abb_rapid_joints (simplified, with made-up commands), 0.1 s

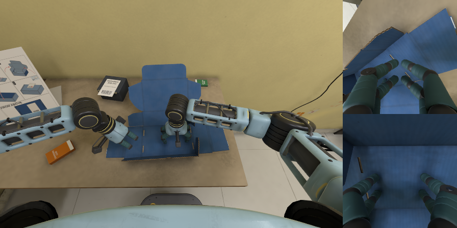R joints 57 21 -83 98 58 -89 -18, 392 -18 17, 0 0 -100, -7 100 0, 77, tips 18 -47 131, 19 47 131, -19 47 131, -19 -47 131. L joints 57 69 -80 130 74 -64 -65, 352 162 70, 4 -31 -95, 57 79 -23, 4, tips 18 10 131, 19 -10 131, -19 -10 131, -19 10 131. Torso joints 673. Base. Head 0 56. Camera 122 1 601, 56 0 -83, 0 -100 0
T_ROB_R: MoveAbsJ [56.5,21.0,-83.0,98.5,58.5,-88.8,-18.1], v10, fine, tool0;
T_ROB_R: g_MoveTo 77.3;
T_ROB_R: Set_thumb [18.5,-47.0,131.0];
T_ROB_R: Set_index [18.6,46.6,131.2];
T_ROB_R: Set_middle [-18.6,46.8,131.1];
T_ROB_R: Set_ring [-18.6,-47.2,131.0];
T_ROB_L: MoveAbsJ [56.9,68.7,-80.5,129.8,74.0,-64.1,-64.5], v10, fine, tool0;
T_ROB_L: g_MoveTo 3.9;
T_ROB_L: Set_thumb [18.4,10.0,131.0];
T_ROB_L: Set_index [18.6,-10.1,131.3];
T_ROB_L: Set_middle [-18.6,-10.2,131.3];
T_ROB_L: Set_ring [-18.6,10.1,131.0];
Set_torso [672.7];
Set_base [0.0,0.0,0.0];
Set_head [-0.1,55.9];

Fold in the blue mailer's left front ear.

T_ROB_R: MoveAbsJ [56.0,21.1,-83.6,98.0,57.7,-88.0,-18.2], v30, fine, tool0;
T_ROB_R: g_MoveTo 77.8;
T_ROB_R: Set_thumb [18.6,-47.5,130.8];
T_ROB_R: Set_index [18.6,47.2,131.4];
T_ROB_R: Set_middle [-18.6,46.9,131.4];
T_ROB_R: Set_ring [-18.6,-46.8,131.2];
T_ROB_L: MoveAbsJ [56.7,73.6,-79.8,135.2,74.8,-70.4,-46.3], v300, fine, tool0;
T_ROB_L: g_MoveTo 4.1;
T_ROB_L: Set_thumb [18.3,10.3,131.0];
T_ROB_L: Set_index [18.6,-10.5,130.9];
T_ROB_L: Set_middle [-18.6,-10.5,131.4];
T_ROB_L: Set_ring [-18.6,10.4,131.4];
Set_torso [671.8];
Set_base [0.0,0.1,0.0];
